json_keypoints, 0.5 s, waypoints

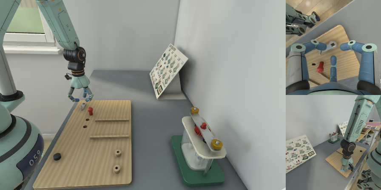R 193 321 44, 0 1 -100, 87 49 1, 38, tips 0 -27 132, 23 14 132, -23 14 133. Base. Camera 439 -411 492, 9 86 -49, 100 -8 4
{"arm": {"points": [192.5, 319.9, 164.0, 167.5, 306.9, 43.8, 218.1, 335.0, 44.2], "thumb": [0.0, -27.4, 132.4], "index": [23.2, 13.7, 132.4], "middle": [-22.9, 13.6, 132.5]}, "base": [0.0, 0.0, 0.000]}

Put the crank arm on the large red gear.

{"arm": {"points": [192.5, 318.9, 129.2, 167.1, 305.8, 9.0, 218.6, 334.3, 9.4], "thumb": [0.0, -27.2, 132.3], "index": [23.4, 13.9, 132.5], "middle": [-23.1, 13.8, 132.7]}, "base": [0.1, 0.0, 0.000]}
